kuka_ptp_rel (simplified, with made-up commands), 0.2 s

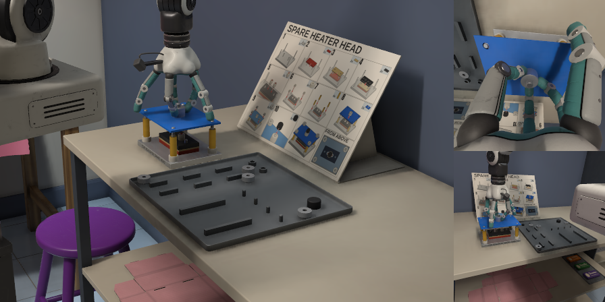R joints -22 42 102 0 36 -7, 557 200 109, 0 0 -100, 87 49 0, 26, tips 0 -20 146, 90 -29 145, 12 17 146, -13 17 146, -90 -29 145. Torso joints 779. Base. Camera -484 -1125 645, 63 69 -36, 74 -67 1

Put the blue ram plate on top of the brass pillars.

PTP_REL {A1 0.03, A2 0.40, A3 0.04, A4 0.00, A5 -0.45, A6 -0.03}
GRIP(10.9)
